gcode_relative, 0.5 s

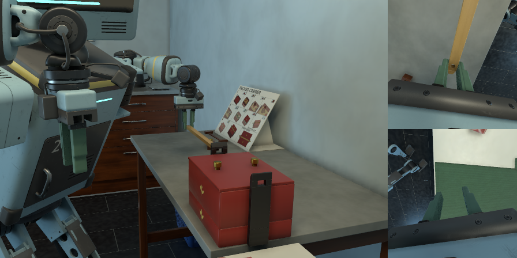R 411 -336 291, 1 0 -100, 88 -48 1, 41. L 204 518 165, -1 1 -100, -75 -66 0, 17. Base. Camera 836 -780 479, -41 88 -22, 91 43 1

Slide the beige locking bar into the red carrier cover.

T2 G91 G1 X4.6 Y-5.7 Z-0.2 A0.0 B0.0 C0.0 S0.0
